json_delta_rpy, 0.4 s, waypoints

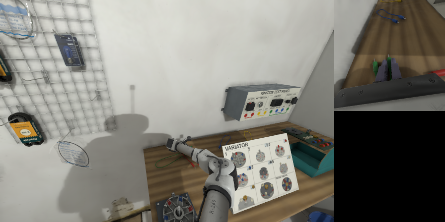R 895 -249 15, 29 -77 -57, -93 -36 0, 12. Base. Camera 262 -6 630, 91 -6 -41, -7 -100 0

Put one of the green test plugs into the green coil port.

{"arm": {"position": {"x": 0.8, "y": -98.1, "z": 124.6}, "rotation": {"roll": 0.1, "pitch": 0.3, "yaw": 4.1}, "grip": 0.00}}
